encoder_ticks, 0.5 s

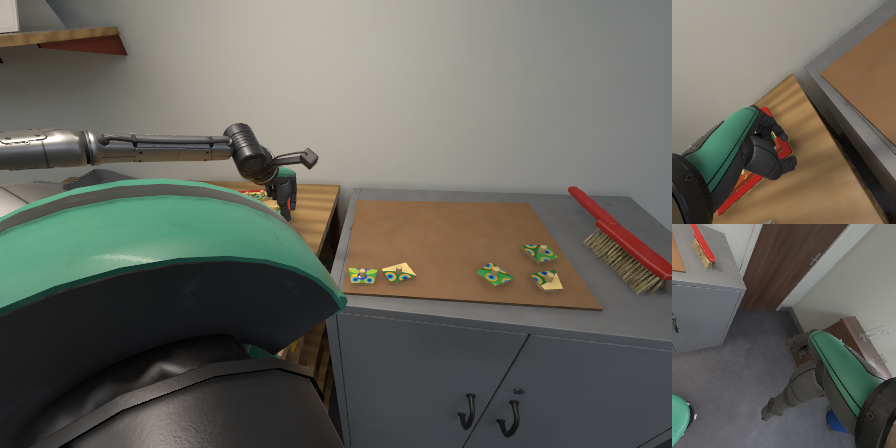R joints 109 96 -60 138 -82 94 -138, 319 -301 1204, -1 0 -100, 100 0 -1, 96, tips 15 -12 123, 21 106 124, 4 106 125, -13 107 122, -28 104 102. L joints 71 135 -85 123 65 -46 57, 239 620 992, 0 1 -100, -62 -79 -1, 16, tips 15 -26 124, 15 -68 126, 6 -44 73, -10 -41 65, -21 -39 60. Torso joints 289. Base. Head 60 35. Camera 79 76 1359, 36 71 -60, 86 -50 -7
3292,3142,1368,3617,1112,3119,482,96,15,-12,123,21,106,124,4,106,125,-13,107,122,-28,104,102,2857,3581,1085,3445,2788,1523,2698,16,15,-26,124,15,-68,126,6,-44,73,-10,-41,65,-21,-39,60,289,0,0,2048,2732,2443

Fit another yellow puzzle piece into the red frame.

3292,3142,1368,3616,1111,3118,482,96,15,-12,123,21,106,124,4,106,125,-13,107,122,-28,104,102,2861,3464,1142,3595,2672,1349,2927,15,15,-25,124,15,-68,125,6,-43,74,-10,-41,65,-21,-38,59,290,0,0,2048,2731,2443
